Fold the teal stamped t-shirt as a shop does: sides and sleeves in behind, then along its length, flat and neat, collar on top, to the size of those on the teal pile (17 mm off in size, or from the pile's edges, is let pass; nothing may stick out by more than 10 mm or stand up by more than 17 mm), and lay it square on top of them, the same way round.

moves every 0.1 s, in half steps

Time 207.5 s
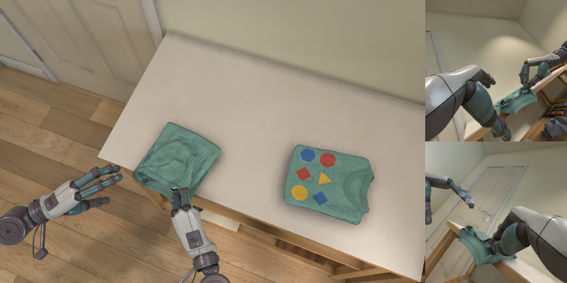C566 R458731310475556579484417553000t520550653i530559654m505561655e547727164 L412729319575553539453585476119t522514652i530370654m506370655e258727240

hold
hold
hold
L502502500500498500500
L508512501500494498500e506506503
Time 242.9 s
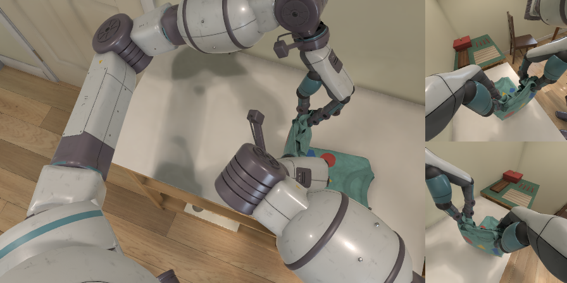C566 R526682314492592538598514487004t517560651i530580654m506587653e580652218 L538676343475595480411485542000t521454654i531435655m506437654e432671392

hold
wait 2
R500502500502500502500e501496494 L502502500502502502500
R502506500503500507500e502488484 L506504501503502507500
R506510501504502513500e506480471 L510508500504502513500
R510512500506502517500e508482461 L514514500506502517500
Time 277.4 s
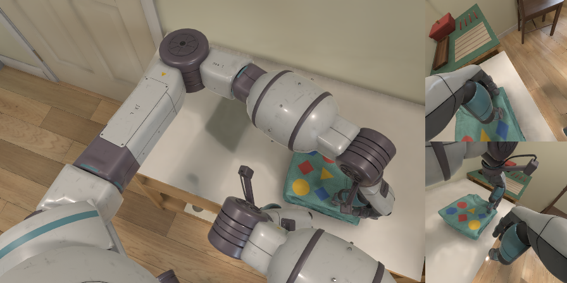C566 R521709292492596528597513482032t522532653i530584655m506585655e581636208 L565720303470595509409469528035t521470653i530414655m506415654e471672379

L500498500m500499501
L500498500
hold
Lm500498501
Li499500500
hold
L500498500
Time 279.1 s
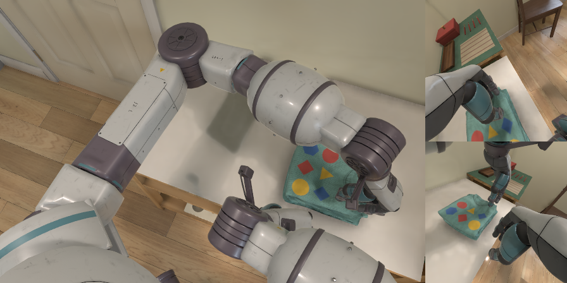C566 R521709292492596528597513482032t522532653i530584655m506585655e581636208 L565709303471595510409469528035t521470653i530414655m506414654e472667378

hold
Rt500498500i500502500m500501499 L501498504t500502500i500498500m500499500
Rt500495500i500505500m500505499 L501496508t500505500i500495500m500495500
R500498500t500491500i500509500m500508500 L502492516t500509500i500492500m500492500
Rt500489500i500510500m500511500 L501488522t500511500i500490500m500489500
R500498498t500488500i500511500m500511500 L502482529t500511500i500489500m500489500e487486508
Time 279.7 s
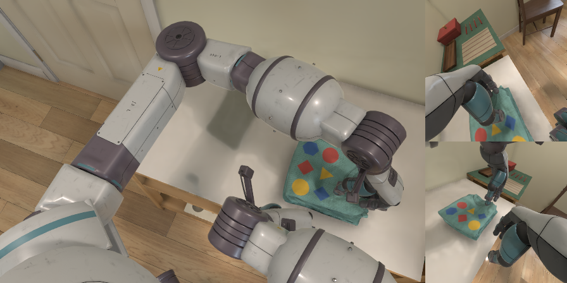C566 R521709292492596528597513482048t521524653i530592655m506592654e581636208 L565707306471595510409469528051t521478653i530406655m506406654e470666379

R498496498t500488500i500511500m500511500 L501480533t500511500i500488500m500489500
Rt500489500i500511500m500511500 L502478541t500512500i500488500m500489500
R498496500t500489500i500511500m500511500 L501480547498498500500t500512500i500489500m500489500
R500496500t500489500i500511500m500511500e496484499 L499486548t500512500i500489500m500489500
R500496498t500488500i500511500m500511500e492472499 L499492548496500499500t500511500i500489500m500489500
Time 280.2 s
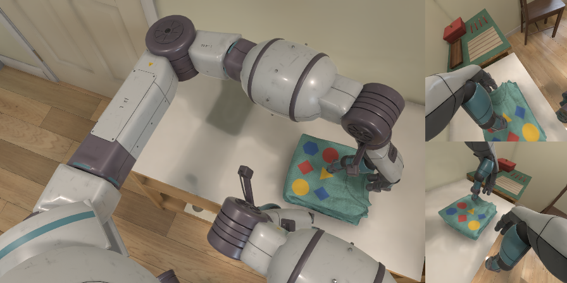C566 R521708292492596528597513482082t521507653i530609655m506609654e580635207 L565702317471595508409469527086t521495653i530388655m506389655e465664382

R498496498t500488500i500511500m500512500e492466497 L497494550494500497500t500511500i500489500m500488500
R498496498t500488500i500510500m500512500e495472495 L495500550491498495500t500511500i500491500m500488500
R500494500t500489499i500511499m500511500e494478497 L494500552489496494500t500511499i499493500m500489500
R500496500t500491499i500509499m500510500e498490498 L492500553489496494500i500494499m500492500
R498496498 L492500551489498494500i500495499
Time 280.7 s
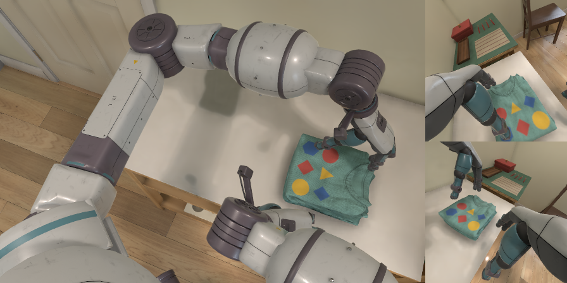C566 R521707292492596528597513482118t521489652i530627654m506627655e579628207 L564701331475597500407476528119t521512652i530373654m506371655e454667387

R498496498i500503499 L490502551489498494500
R500496498 L488502551489498494500
R500496498 L488502553491498495500e454508513
R498494498 L488502555489498494500e456506512
L486504554489496494500
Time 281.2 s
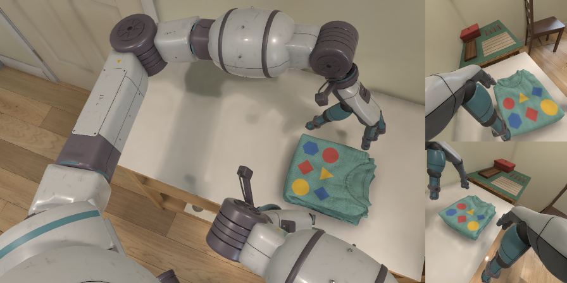C566 R521706291492596528597513482119t521487652i530630653m506630654e579628206 L561702344481597489405484528119t521513652i530372654m506370655e442670390

R500496500 L484504552489496494500
R500496500 L482506552489498494500
R500496498 L485506548491498495500
L486506542493498495500
R500498498 L487504534492498497500
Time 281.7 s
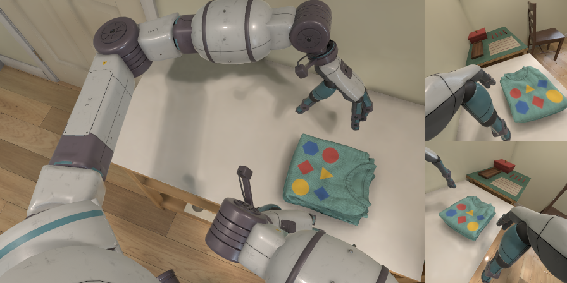C566 R521705291492596528597513482119t521487652i530630653m506630654e579627206 L557703357486597480404492527119t521513652i530372654m506370655e431674392

L490504529494498497500
R500498500 L493504519e486500502
L496502514498500500500e488492502
Le494496501
hold
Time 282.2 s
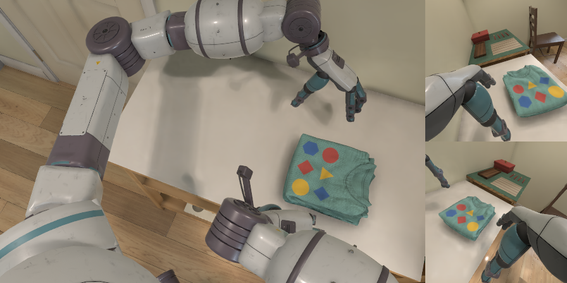C566 R521704291492596528597513482119t521487652i530630653m506630654e579627206 L555704362488596476404495527119t521513652i530372654m506370655e427674392

L500500498
hold
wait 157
R504500503t500507501i499493501m500498500
R512500504498500500500t500510501i499489501m500494500
R521500507496500499500t500512501i500487501m500491500
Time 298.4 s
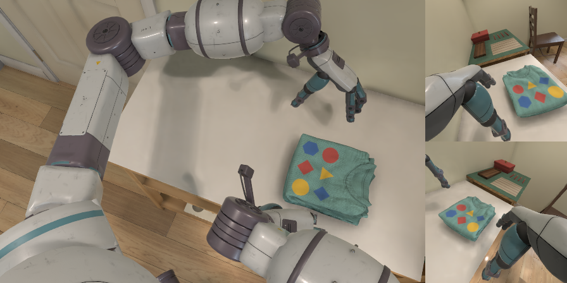C566 R522704291492596527597513482113t521492653i530623654m506628654e579627205 L555704362488596476404495527119t521513652i530372654m506370655e427674392

R529500510494500499500t500511500i500489500m500489500
R536502514492500497500t500511500i500489500m500489500
R542502516492500497500t500511500i500489500m500489500
R544502519492502497500t500507500i500494500m500489500e498494500
R544504519492502497500t500506500i500494500m500489500e498494502
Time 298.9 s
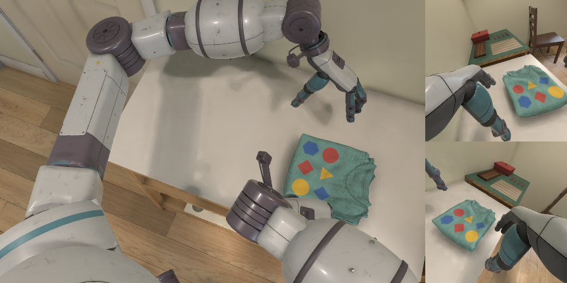C566 R532705295494598520598510480080t521509653i530606654m506611654e579627204 L555704362488596476404494527119t521513652i530372654m506370655e427674392

R539504520490500497500t500504500i500496500m500495500e499496506
R536506519490500497500t500504500m500495500e498500512
R532506519490500497500t500504500i500497500m500499500e496496516
R530508517492500497500t501512500i500491500m500495500
R528506516492500497500t500499500i500499500m500499500
